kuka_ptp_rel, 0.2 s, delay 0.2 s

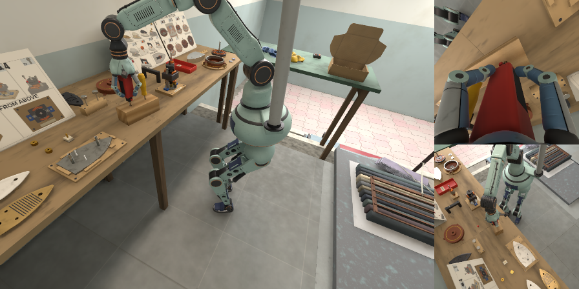R joints -13 30 77 -1 64 19, 543 133 956, -1 1 -100, 100 -9 -1, 39, tips 0 -31 146, 21 12 146, -23 15 146. Torso joints 220. Base. Camera 193 950 1412, -7 -75 -66, -99 0 10

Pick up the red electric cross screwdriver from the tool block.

PTP_REL {A1 -0.03, A2 -0.48, A3 -0.21, A4 0.01, A5 0.66, A6 0.01}
GRIP(24.8)
